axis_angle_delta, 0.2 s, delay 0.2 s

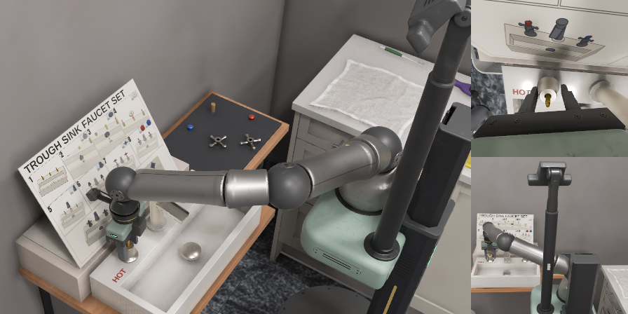R 457 494 113, -1 -1 -100, 18 -98 0, 46. Camera -207 1254 1382, 33 -64 -69, -85 -52 7

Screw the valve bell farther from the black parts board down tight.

position: -0.1 0.3 0.3; rotation: 0.04 -0.01 1.00 10.9
